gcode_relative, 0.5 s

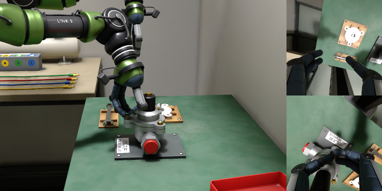R 387 -97 91, 0 0 -100, -61 79 0, 1, tips 0 -10 130, 12 8 132, -12 9 132. L 417 224 201, 0 0 -100, 17 -98 0, 58, tips 0 38 145, 12 -37 146, -12 -37 146. Base. Camera 366 -1021 457, 6 95 -32, 100 -6 0

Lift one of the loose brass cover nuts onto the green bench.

T1 G91 G1 X0.4 Y0.0 Z0.3 A0.0 B0.0 C0.0 S0.0
T1 M100 (thumb) 0.0 5.7 -2.1
T1 M100 (index) 0.0 0.8 -1.5
T1 M100 (middle) 0.0 -4.6 -2.5
T2 G91 G1 X0.0 Y0.0 Z0.0 A0.0 B0.0 C0.0 S57.8
